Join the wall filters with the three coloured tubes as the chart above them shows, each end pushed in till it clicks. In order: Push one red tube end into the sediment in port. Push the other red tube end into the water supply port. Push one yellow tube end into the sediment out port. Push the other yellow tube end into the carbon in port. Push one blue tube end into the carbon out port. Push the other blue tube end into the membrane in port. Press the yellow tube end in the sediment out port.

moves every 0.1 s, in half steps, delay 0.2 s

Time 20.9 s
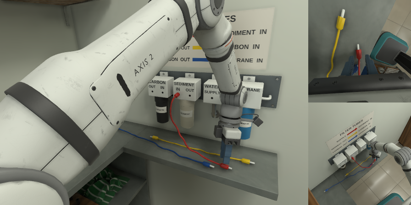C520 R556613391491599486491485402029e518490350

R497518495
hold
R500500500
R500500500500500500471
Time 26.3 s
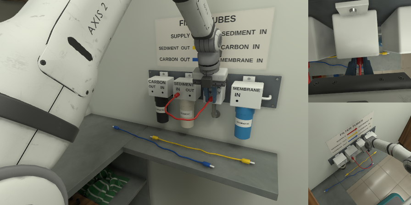C520 R551564420516595526586499449015e498462339

R503498505505500497500
R498498499503500499500
R499498497
hold
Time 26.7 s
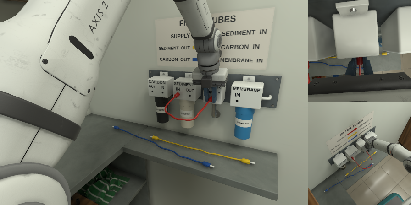C520 R551564420517595527586499449015e497460338

R497498497500500500500
hold
hold
R497498497500500500513
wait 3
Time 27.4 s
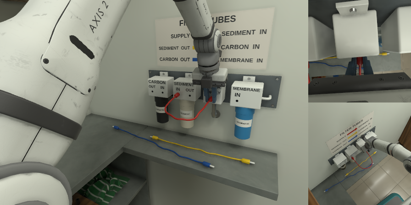C520 R551564420517595527586499449018e497460338

hold
hold
hold
R500500500
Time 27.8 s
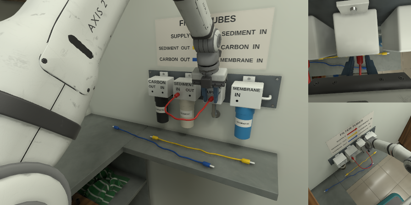C520 R550564420517595527586499449028e497460338

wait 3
R494482485
R489468471499504502500
R491462459499514504500
R499474453498522506500
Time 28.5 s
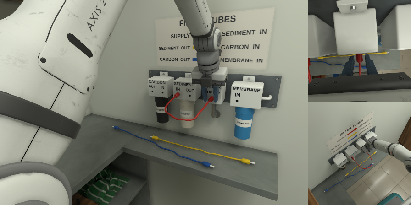C520 R549561417517595527585500448028e495457335

R509490455497530508500
R517506455497534509500
R520518460499536510500
R520526465499538510500
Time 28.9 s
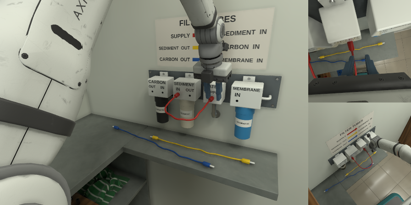C520 R551558407517596522573503432028e494454330

R523532470499538510500
R524536472501538511500
R525538477501538509500
R524540479501538509500
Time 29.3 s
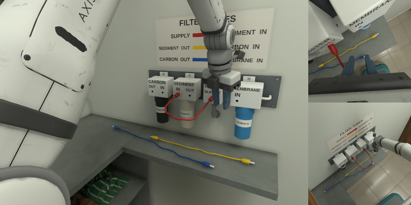C520 R556564401514597517551508414028e499456330

R522542484503538510500
R522546484503538510500
R523546487503536510500
R523548489506536508500
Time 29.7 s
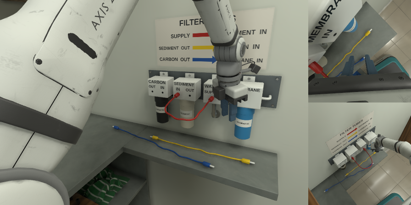C520 R561574397512598515524512404028e504460332

R525550489506538508500
R527550490506538508500
R528550493506538506500
R527552494508538507500
